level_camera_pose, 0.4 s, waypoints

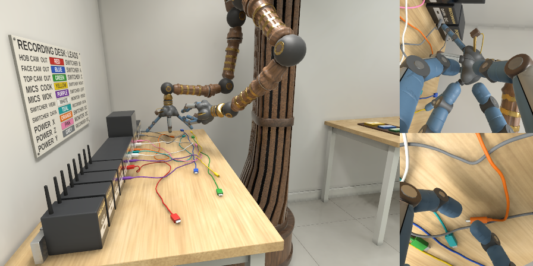R -210 380 1529, 0 100 0, -17 0 98, 23, tips 0 -21 163, 146 0 157, 0 21 162, -146 0 157. L -83 229 1332, -82 15 55, -49 -69 -53, 31, tips 0 25 179, 26 0 179, 0 -26 179, -26 0 179. Base. Camera 436, -1 25 97, 100 3 0
R448595632500600500483500598023t500500500i500500500m500500500r500500500 L479557583418515555451431447031t500500500i500500500m500500500r500500500 B500500500

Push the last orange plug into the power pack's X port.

R452595638500600500527500596023t500500499r501500500 L479557583418515555451431447032
